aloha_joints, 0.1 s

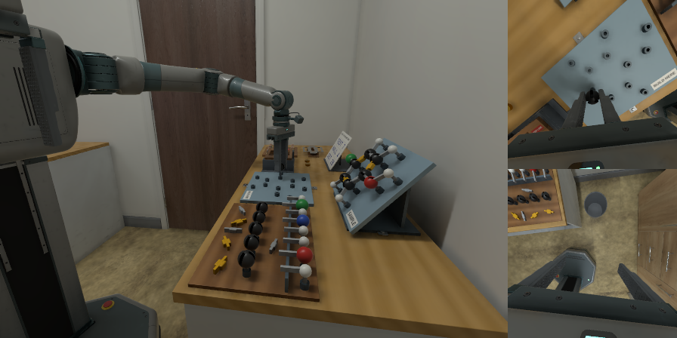R joints 121 42 -103 127 -67 83 -99, 453 -172 288, 0 0 -100, 0 -100 0, 128. L joints 89 76 -102 88 90 -77 -3, 536 616 56, 0 0 -100, -26 -97 0, 31. Torso joints 657. Base. Camera 834 -285 337, -40 87 -29, 91 42 -2
[1.547, 1.326, -1.780, 1.530, 1.567, -1.336, -0.058, 0.25, 2.118, 0.724, -1.804, 2.209, -1.163, 1.449, -1.729, 1.00, 0.657, 0.000, 0.000, 0.000]

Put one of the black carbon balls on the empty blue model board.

[1.538, 1.325, -1.781, 1.530, 1.566, -1.326, -0.050, 0.22, 2.118, 0.724, -1.804, 2.209, -1.163, 1.449, -1.729, 1.00, 0.657, 0.000, 0.000, -0.001]
